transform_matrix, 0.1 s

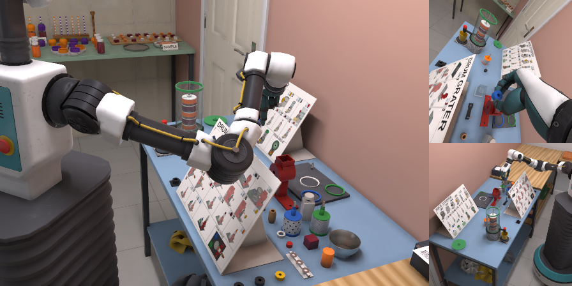R 480 -461 307, 0 0 -100, 89 46 0, 18, tips 15 29 124, 23 63 125, 7 62 125, -10 43 55, -22 42 51. Base. Camera -691 -762 822, 83 32 -45, 38 -92 4
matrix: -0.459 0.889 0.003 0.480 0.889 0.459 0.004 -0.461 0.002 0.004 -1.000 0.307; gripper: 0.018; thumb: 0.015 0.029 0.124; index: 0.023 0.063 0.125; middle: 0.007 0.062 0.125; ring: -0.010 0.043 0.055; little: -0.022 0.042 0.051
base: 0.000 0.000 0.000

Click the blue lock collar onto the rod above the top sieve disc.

matrix: -0.458 0.889 0.000 0.479 0.889 0.458 -0.002 -0.462 -0.002 -0.001 -1.000 0.307; gripper: 0.003; thumb: 0.015 0.043 0.120; index: 0.022 0.057 0.123; middle: 0.007 0.056 0.123; ring: -0.011 0.042 0.056
base: 0.034 0.050 -0.056
